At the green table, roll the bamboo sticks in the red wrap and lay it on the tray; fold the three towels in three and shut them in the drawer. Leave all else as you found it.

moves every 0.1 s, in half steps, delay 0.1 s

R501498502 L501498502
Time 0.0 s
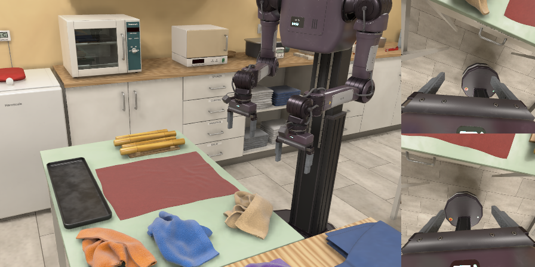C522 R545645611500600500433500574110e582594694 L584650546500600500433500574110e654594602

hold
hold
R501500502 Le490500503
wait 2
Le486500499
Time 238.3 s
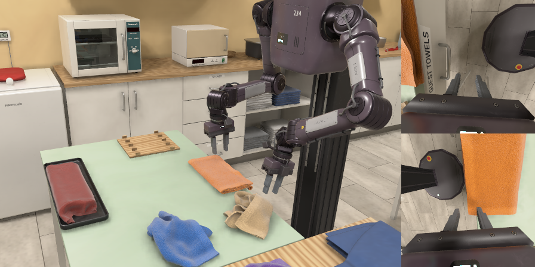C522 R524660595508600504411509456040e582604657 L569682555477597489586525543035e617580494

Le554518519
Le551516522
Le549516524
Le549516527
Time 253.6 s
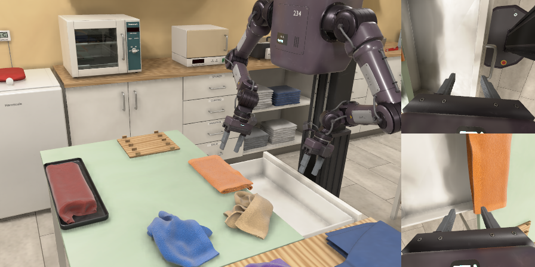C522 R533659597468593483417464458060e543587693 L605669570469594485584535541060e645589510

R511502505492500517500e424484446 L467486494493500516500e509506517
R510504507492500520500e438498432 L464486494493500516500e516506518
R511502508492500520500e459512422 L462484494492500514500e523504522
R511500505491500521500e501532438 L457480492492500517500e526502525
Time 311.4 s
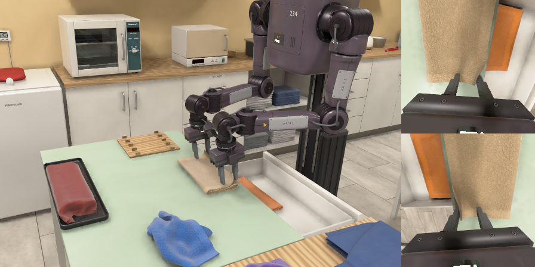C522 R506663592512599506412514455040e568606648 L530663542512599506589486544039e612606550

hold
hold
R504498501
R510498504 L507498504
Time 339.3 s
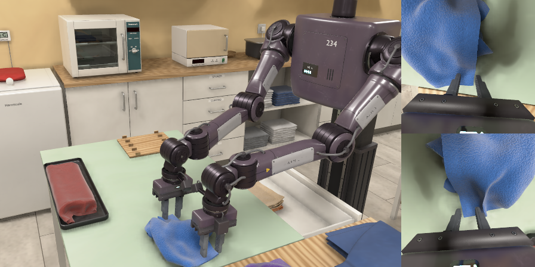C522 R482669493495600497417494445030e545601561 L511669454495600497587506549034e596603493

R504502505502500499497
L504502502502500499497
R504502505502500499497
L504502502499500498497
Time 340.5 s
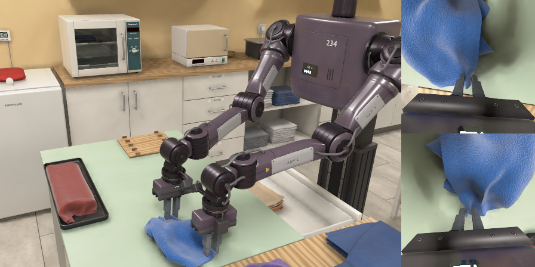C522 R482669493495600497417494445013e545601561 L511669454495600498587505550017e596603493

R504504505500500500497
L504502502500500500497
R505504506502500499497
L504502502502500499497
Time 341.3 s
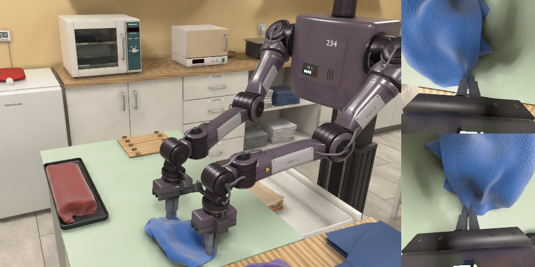C522 R482669493495600497417494445004e545601561 L511669454495600497587506549004e596603493

hold
R504500505500500500504 L504500502
R504498505 L503496500
R504494505 L504492502
R502486506 L504484502
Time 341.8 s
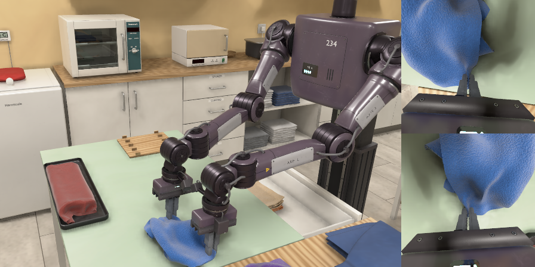C522 R482668493495600497417494445004e545601562 L511669454495600497587505549004e596603493

R502458513497500502500 L506458505498496504500
R504428519495498506500 L510426510496492508500
R508414524494496509500 L512414513494490509500
R507412522493496508500 L512412513493490508500
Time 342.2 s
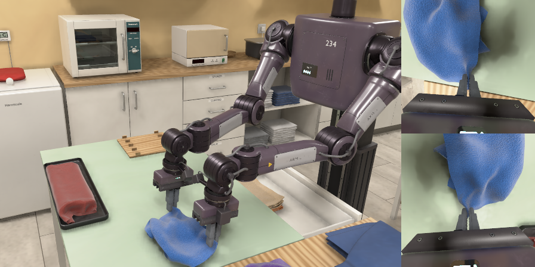C522 R483660495493600495417491444004e547605566 L512660454493600496585509552004e600607494

R504414522493496508500 L511414512493490508500
R502416519494496509500 L509416508494492509500
R502414513491498512500 L506412505492494513500
R502406506488500517500 L505408504488498517500
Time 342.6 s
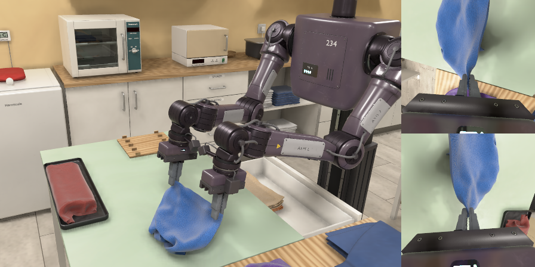C522 R484641500486599490420483442004e546609573 L514641457486599490580517557004e604609494

R504404505487500520500 L505406504486500518500
R504404505487500520500 L504406502487500520500e506494475
R502406503484500519500 L503406500486500521500e504492472
R501406502484500519500e473488508 L504404499484500519500
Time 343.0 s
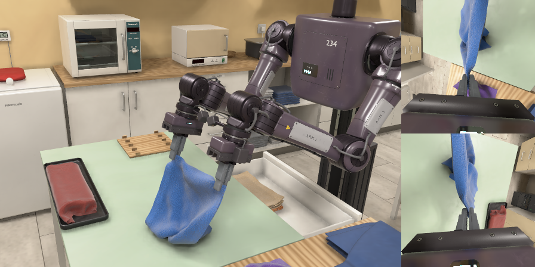C522 R484620501473594481424467445004e544610578 L515620457473594481576533555004e607610489

R500406503486500518500 L504404499486500518500
R501404504487500520500 L503404500486500518500
R502404503487500520500 L504404502486500521500
R502410503486500518500 L505410504487500520500
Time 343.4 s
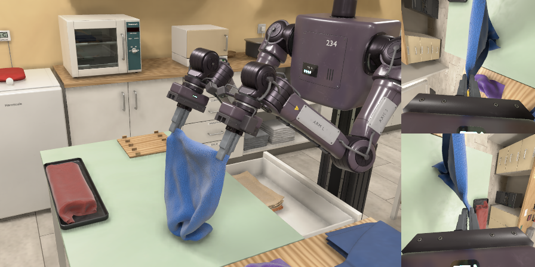C522 R484599501460587471429450449004e538607580 L516599457460587471570549551004e607607483

R502444503491500512500 L504444502491500512500
hold
R500498500
hold
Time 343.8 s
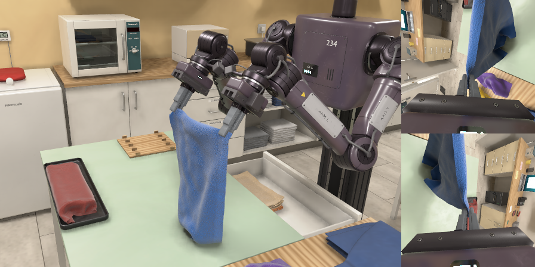C522 R484587502453581466434442452004e534605580 L516587457452581465566559547004e606605480

hold
R504498502498500501500
L505496504
L505496504
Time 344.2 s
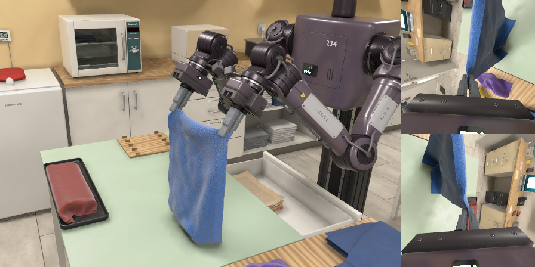C522 R484587501453581466434441453004e534605580 L516587457452581466566559547004e606605480

hold
hold
L502496503
R501488502e498488497 L502488503e497488500
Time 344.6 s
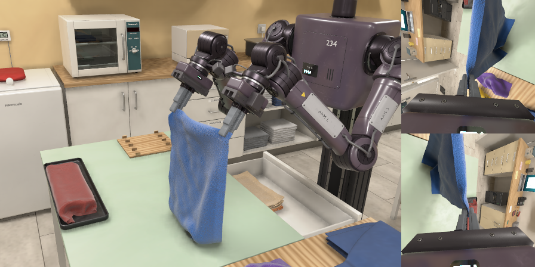C522 R484587501452581466434441453004e534605580 L516587458452581465566559547004e607605480

R502472503e498474497 L503474500e497474500
R502458503e499462496 L503458500e496462501
R504450502e500456493 L504448502e493454500
R503450500e498454491 L502448503e493454500
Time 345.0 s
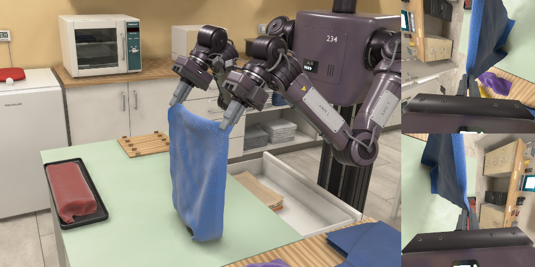C522 R484582502452581466434441453004e534600580 L516581458452581466566559547004e606600480

R501456502e501458494 L501456502e496458501
R501462502e502460496 L501462502e498460501
R503462500e503460498 L503462500e500460503
R504466502e504462499 L503466500e502462503
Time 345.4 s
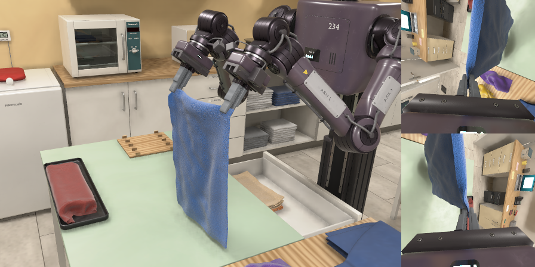C522 R484572501453581466434441453004e533590579 L516571458453581466566559547004e606591479

R502476503e506472501 L503478500e504472505
Re504488499
hold
L501498502
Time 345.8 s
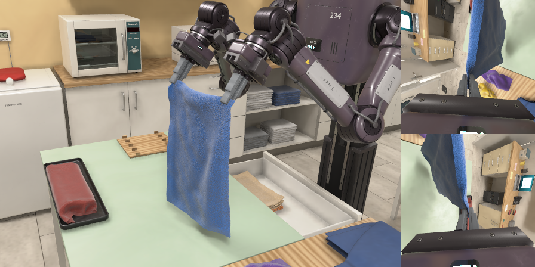C522 R484567502452581466434441453004e534585580 L517567458452581466566559547004e607585480

hold
hold
B500498499
B499490494
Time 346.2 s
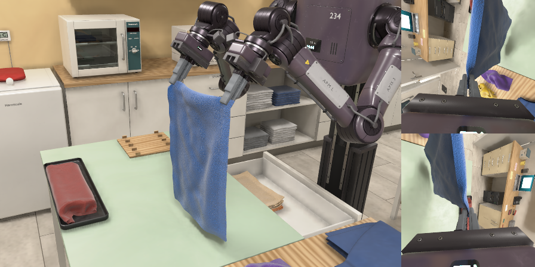C522 R484567501453581466434441453004e534585580 L516567458453581466566559547004e607585480

B497478487
B495465480
B494454474
B494448470
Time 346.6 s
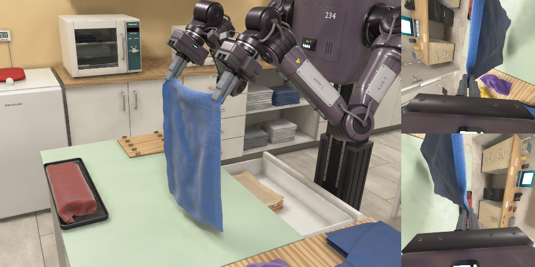C522 R479567513451581468433441455004e530585591 L509567468451581468567559545004e599585488

B493447469
B493451471
B494459476
R510496490 B496471482
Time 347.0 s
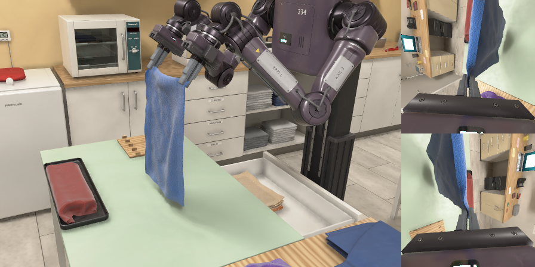C522 R462567550449581472429441462004e522585620 L488567502449581471571559538004e582585511

B498484490
hold
hold
hold
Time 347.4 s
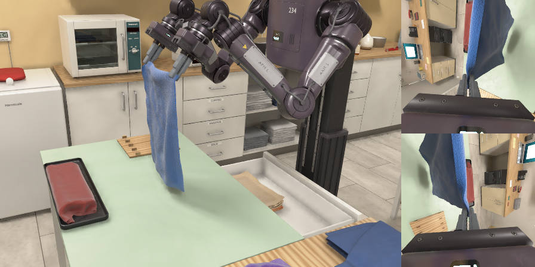C522 R458567563447581474428441464004e520585631 L483567514447581473572559536004e576585521

hold
hold
hold
hold
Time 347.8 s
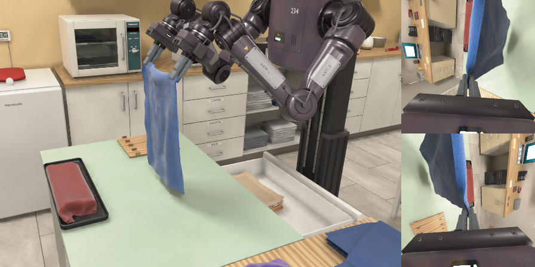C522 R458567561447581474428441464004e520585631 L483567512447581474572559536004e576585520

hold
hold
hold
hold
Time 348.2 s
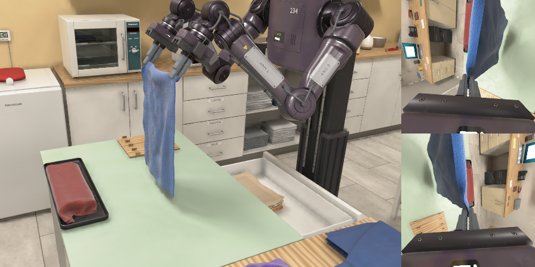C522 R458567562447581474428441464004e520585631 L483567513447581474572559536004e575585520

hold
hold
hold
hold
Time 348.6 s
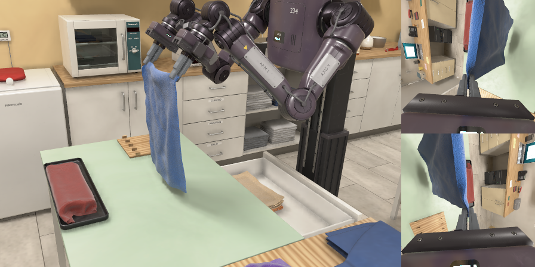C522 R458567562447581474428441464004e520585631 L483567513447581474572559536004e575585520

hold
hold
hold
hold
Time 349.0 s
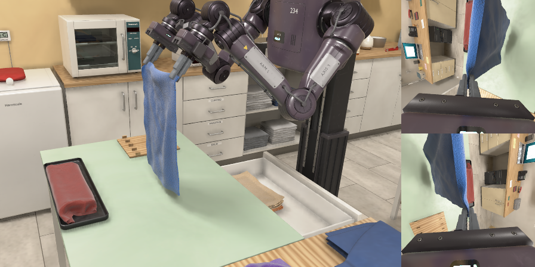C522 R458567562447581474428441464004e520585631 L483567513447581474572559536004e575585520

hold
hold
hold
hold
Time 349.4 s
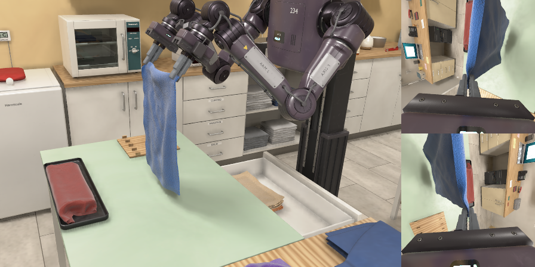C522 R458567562447581474428441464004e520585631 L483567513447581474572559536004e575585520

hold
hold
hold
hold
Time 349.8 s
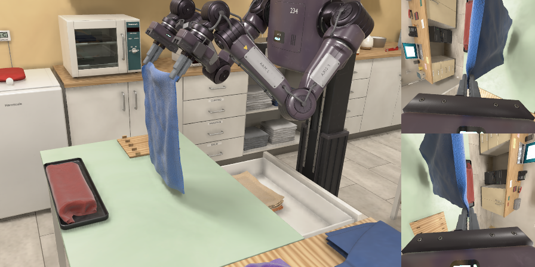C522 R458567562447581474428441464004e520585631 L483567513447581474572559536004e575585520

hold
hold
hold
hold
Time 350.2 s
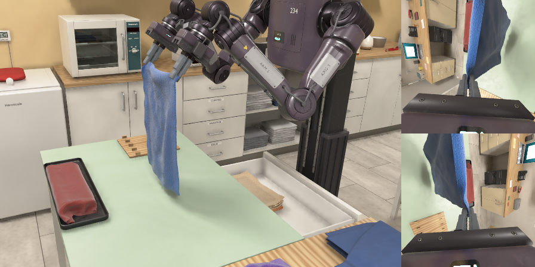C522 R458567562447581474428441464004e520585631 L483567513447581474572559536004e575585520

hold
hold
hold
hold
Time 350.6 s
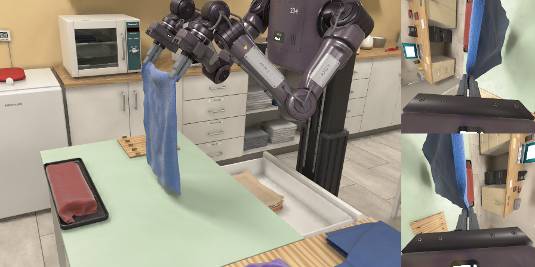C522 R458567562447581474428441464004e520585631 L483567513447581474572559536004e575585520

hold
hold
hold
hold
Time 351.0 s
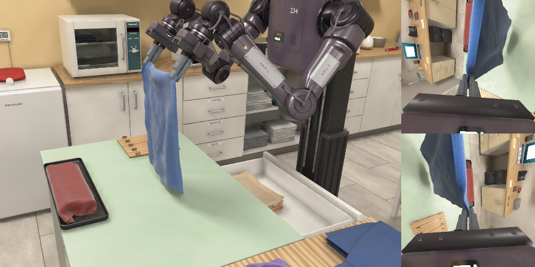C522 R458567562447581474428441464004e520585631 L483567513447581474572559536004e575585520

hold
hold
hold
hold
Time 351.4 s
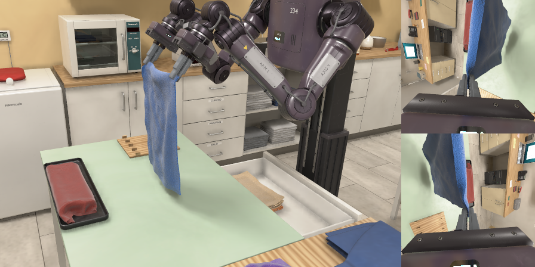C522 R458567562447581474428441464004e520585631 L483567513447581474572559536004e575585520

hold
hold
R490504496 L489504497
R477508492499500501500 L474508492499500501500
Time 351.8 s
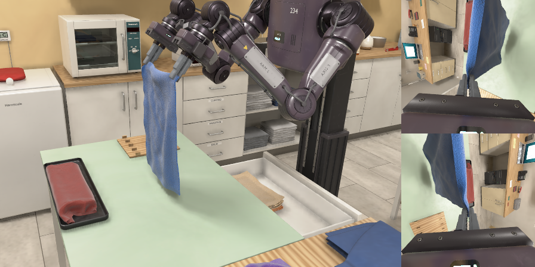C522 R458567562447581474428441464004e520585631 L483567513447581474572559536004e575585520

R470508491497500503500 L467510488499500504500
R476512491 L474514489
R509528505500500500500 L509530505500502500500
R544544523503500497500 L544544523501502496500
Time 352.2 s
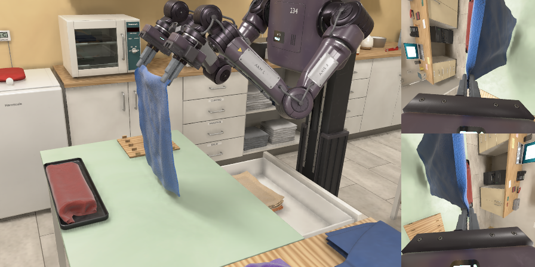C522 R452570559447580473428440464004e521585629 L476570511446580473571560536004e574585522

R562550531503502494500 L562550531503500494500
R562550531503502494500 L562550531503500494500
R557552530504500493500 L556552528503500494500
R556554528504500493500 L554554527503500491500
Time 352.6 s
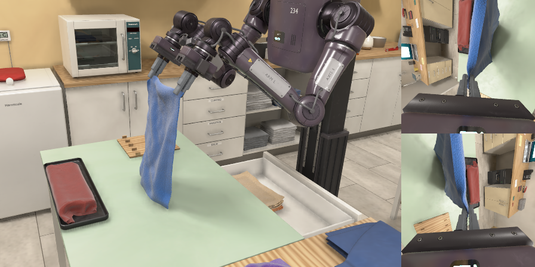C522 R463580565449582475426443464004e527591638 L487580516449582475574557537004e585591522

R556554528503500491500 L556556528504500490500
R556554528503500491500 L559554528504500493500
R559552528504500493500e528512546 L560552530504500493500e554514496
R560552530504500493500 L559552528503500491500
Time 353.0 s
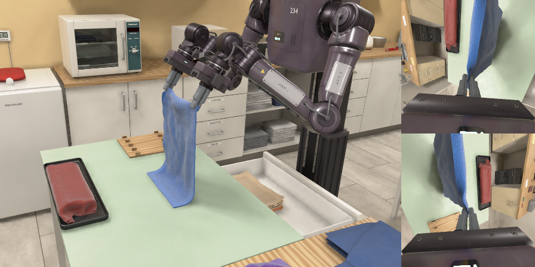C522 R475593571454586477423449462004e535597648 L499593522454586477577552538004e598596522

R559554531505500491500 L557552530503500491500
R557554530505500491500 L557552530505500491500
R556552528504500493500 L559552528505500491500
R557552527503500491500 L557554530504502493500
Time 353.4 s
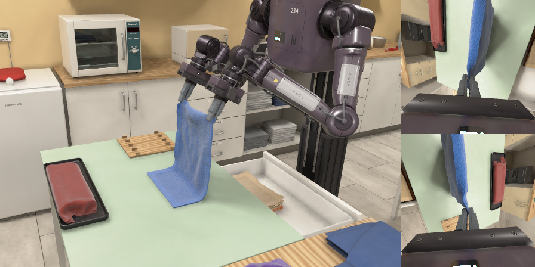C522 R488604577459589480421454460004e542598660 L512604529459589479579546540004e611598520

R556550528504500490500 L554552527503500491500
R553550525507500490500 L550548526504500490500
R550550526507500490500 L549548524505500489500
R549550524504500490500 L550550526505500489500
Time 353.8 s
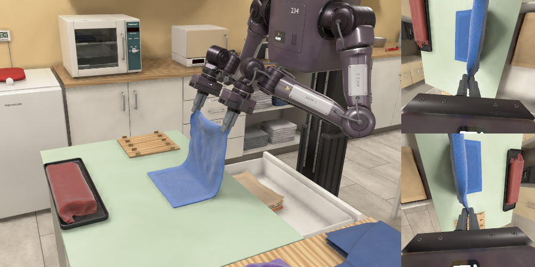C522 R500616583465592483418461459004e550598670 L524616534464592482582540541004e623598519

R550548526504500490500 L550548526504500490500
R550548526505500489500 L550548526505500491500
R550548526507500490500 L550548526507500490500
R550548526505500491500 L552548524505500489500
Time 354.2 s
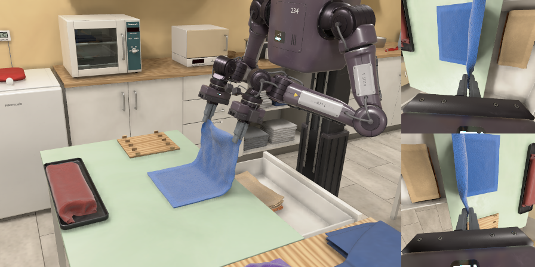C522 R510627589472595486415469457004e557597676 L534627540471595486585532542004e632597521

R550548526504500490500 L549548524504500490500
R550548526504500490500 L549548524504500490500
R550548526505500491500 L550548526505500491500
R547544523505500491500 L549544524505500491500
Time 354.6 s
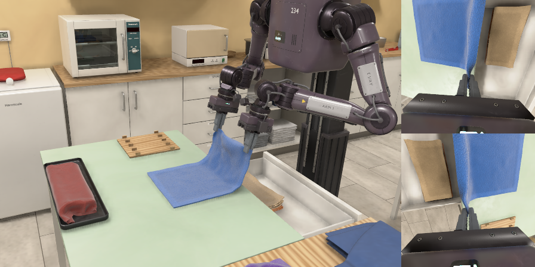C522 R521638594479597489413476456004e564595682 L545638545479597489587524543004e640595522

R530526515 L530528515
hold
L500500500501500499500
L500498500
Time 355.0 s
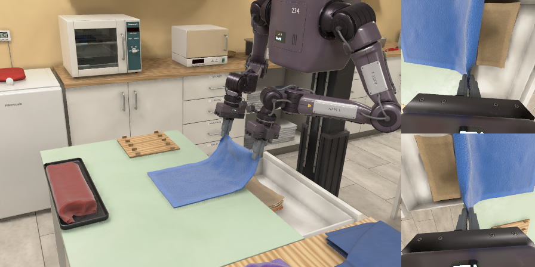C522 R528644597482598491412480456004e568593685 L552645548482598491588520544004e645594525

hold
hold
hold
R504498501
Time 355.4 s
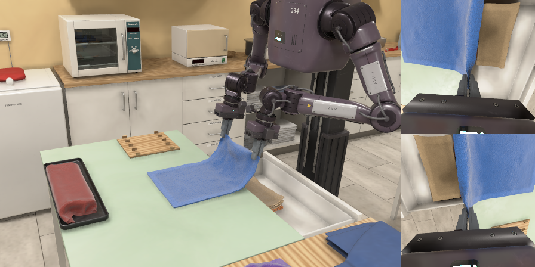C522 R527644597483598491412481456004e568594685 L552645548483598492588519544004e645594525

R506498500
R503498500
hold
hold
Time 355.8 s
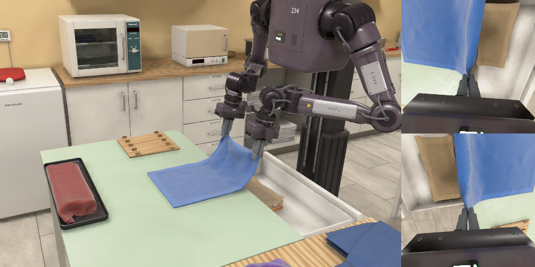C522 R528644597482598491412480456004e567593685 L552644548483598492588519544004e645594525

hold
hold
R483496489503500494500e503516467 L481496491501500496500
R464494480504500490500e505530439 L464494480503500491500e459526541
R455494474505502489500e501532432 L455494474505500489500e447530544
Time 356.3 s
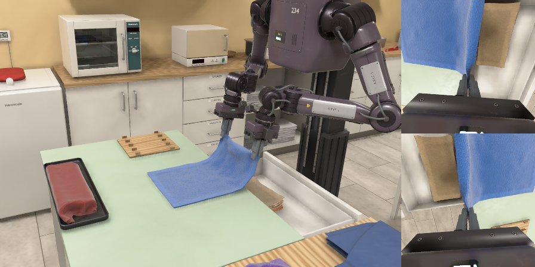C522 R526644596484598492412482456004e568595682 L550644548484598492588518544004e644595527

R455498474507500490500e493526435 L455498474505500489500
R455512474505500491500e494522434 L456514477504500490500
R454530476503500491500e497518431 L454530476504500493500
R454538476503500491500e492514429 L455538474504500493500
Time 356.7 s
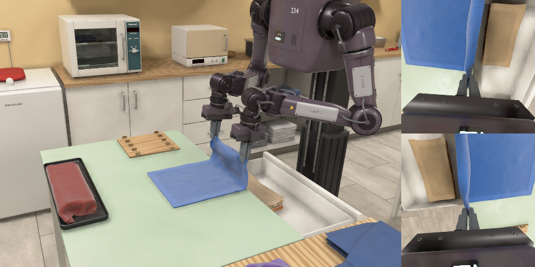C522 R516645590492600496411491456004e568601667 L540645542492600496589509544004e632601536

R454542473504500493500 L453542474504500493500
R453558474504500493500 L451558473504500493500
R454570476504500493500 L453570474504500493500
R466560481 L466560481
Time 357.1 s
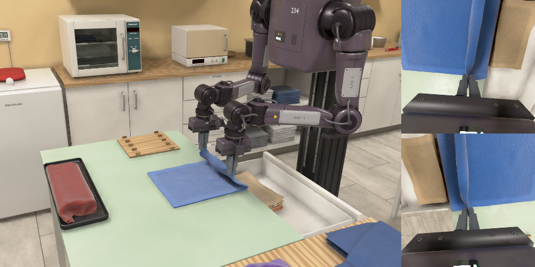C522 R505655585498600499411498455004e565603651 L529656536498600499590502544004e619603544

R478542488 L480542489
R493522496 L493522496
hold
hold
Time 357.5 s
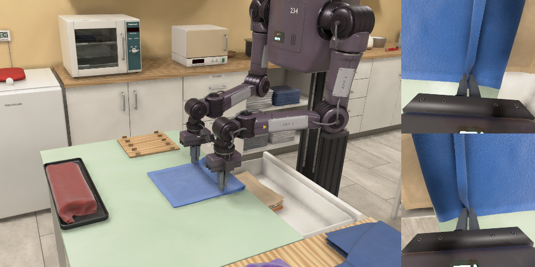C522 R499666581500600500411500455004e564603643 L523666533500600500590500544004e612603548

hold
hold
hold
R499498501
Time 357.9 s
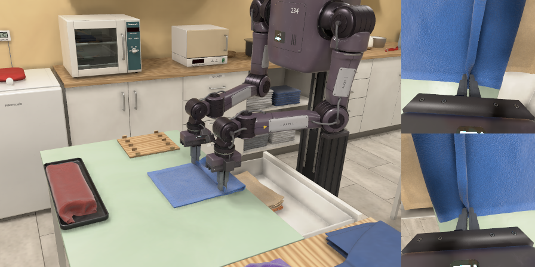C522 R499666581500600500411500455004e564603643 L523666533499600500590500544004e611603548

L500500500
hold
R501500501 L500498500
hold
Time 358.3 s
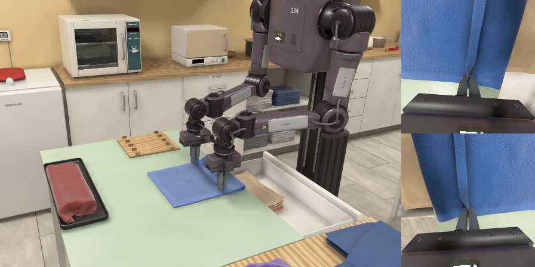C522 R499666582500600500411500455004e564603643 L523666533499600500590500544004e611603548

hold
R501500501500500500536 L503500500500500500536
hold
hold
hold
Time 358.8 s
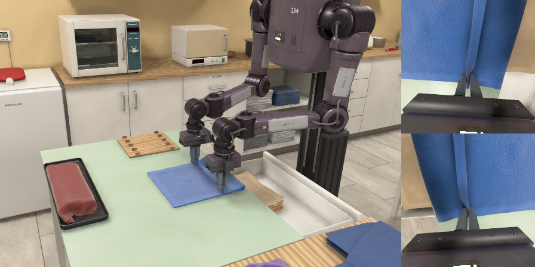C522 R499666582500600500411500455004e564603643 L523666533499600500590500544016e611603548

hold
hold
hold
hold
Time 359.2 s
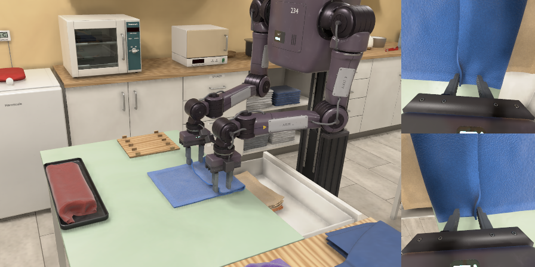C522 R499666582500600500410500455040e564603643 L523666533500600500590500544040e611603548

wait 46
R494500497 L494500497
R480500489 L480498489
R470498485 L470498485
R466496484 L466498484
